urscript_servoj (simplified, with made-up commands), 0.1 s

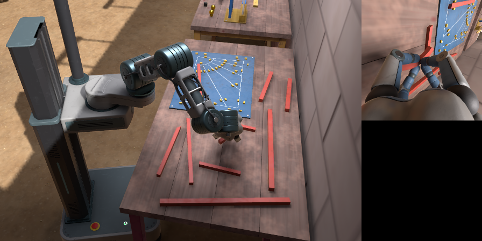R joints 20 39 47 91 -66 54 -33, 543 -200 75, 23 66 -72, 84 25 49, 10, tips 0 -19 155, 9 0 151, 0 9 151, -19 0 155. Torso joints 576. Base. Camera 242 -1156 980, 9 74 -66, 99 -12 0
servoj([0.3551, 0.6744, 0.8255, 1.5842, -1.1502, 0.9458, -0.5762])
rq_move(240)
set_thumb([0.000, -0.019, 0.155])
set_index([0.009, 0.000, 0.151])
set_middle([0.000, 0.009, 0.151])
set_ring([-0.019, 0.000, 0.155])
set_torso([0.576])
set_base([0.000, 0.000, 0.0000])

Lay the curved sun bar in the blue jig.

servoj([0.2142, 0.7961, 0.6744, 1.8290, -1.0312, 0.8415, -0.6567])
rq_move(255)
set_thumb([0.000, -0.003, 0.147])
set_index([-0.007, 0.000, 0.141])
set_middle([0.000, -0.007, 0.141])
set_ring([0.006, 0.000, 0.139])
set_base([0.000, 0.000, 0.0003])
